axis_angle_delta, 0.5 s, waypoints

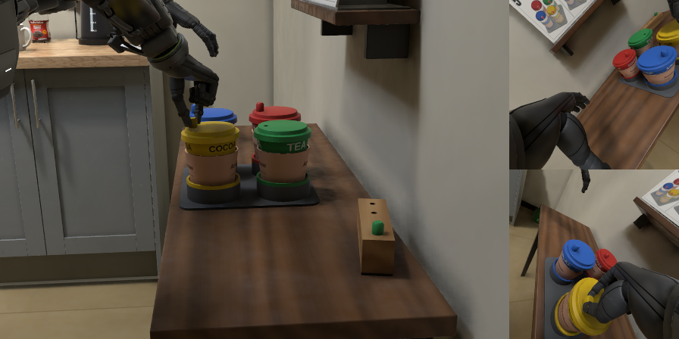R 450 -59 142, 3 2 -100, 71 70 4, 3, tips 13 27 104, 13 48 106, 5 37 53, -9 36 47, -19 35 42. L 430 299 201, 0 0 -100, -97 26 0, 81, tips 13 23 96, 18 -102 96, 3 -102 97, -11 -102 95, -23 -97 78. Base. Camera 472 -1075 370, 7 95 -30, 100 -8 -1

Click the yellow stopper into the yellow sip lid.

right position: 0.0 0.0 0.7; gripper: 0.0; thumb: 0.2 1.3 -0.4; index: 0.2 -1.5 -0.6; middle: 0.0 0.0 0.0; ring: 0.0 0.0 0.0; little: 0.0 0.0 0.0
left position: 0.0 0.0 0.0; thumb: -0.1 0.0 0.0; index: 0.0 0.0 0.0; middle: 0.0 -0.1 0.0; little: 0.0 -0.2 -0.2
base: 0.0 0.0 0.0
